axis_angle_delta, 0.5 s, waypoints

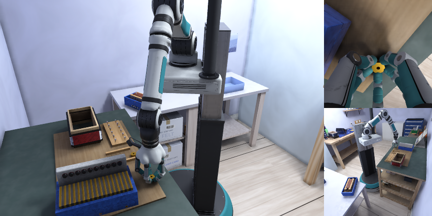R 154 529 872, 0 0 -100, -99 -13 0, 18, tips 0 -17 146, 17 -5 146, 11 14 146, -10 13 146, -16 -6 146. Base. Camera 36 1231 1510, 10 -89 -44, -99 -10 -1

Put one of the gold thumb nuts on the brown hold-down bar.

position: 0.1 -0.1 1.1; gripper: 0.3; thumb: 0.0 1.3 -0.6; index: -1.8 0.5 -1.0; middle: -1.2 -1.5 -1.0; ring: 1.1 -1.5 -1.0; little: 1.8 0.6 -1.0
base: 0.0 0.0 0.0
